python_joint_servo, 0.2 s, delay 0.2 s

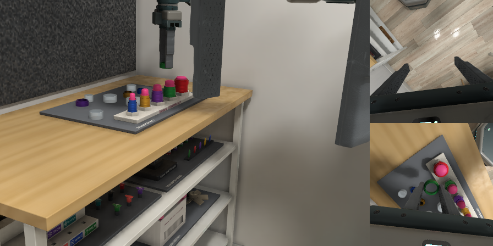R joints 90 37 91 102 91 89 57, 171 -773 121, 1 -1 -100, 27 96 0, 41. L joints 102 20 -89 69 -81 98 -129, 716 115 266, 0 0 -100, 0 100 0, 128. Torso joints 653. Base. Camera 951 310 341, -60 -74 -30, -79 62 3
right.servo_j([1.566, 0.639, 1.587, 1.775, 1.590, 1.561, 1.003])
right.gripper.move(0.041)
left.servo_j([1.780, 0.343, -1.562, 1.213, -1.414, 1.712, -2.259])
left.gripper.move(0.128)
torso.move(0.653)
base.move(0.000, 0.000, 0.000)

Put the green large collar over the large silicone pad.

right.servo_j([1.569, 0.534, 1.570, 1.904, 1.578, 1.576, -0.074])
right.gripper.move(0.031)
left.servo_j([1.785, 0.342, -1.560, 1.210, -1.412, 1.717, -2.260])
torso.move(0.649)
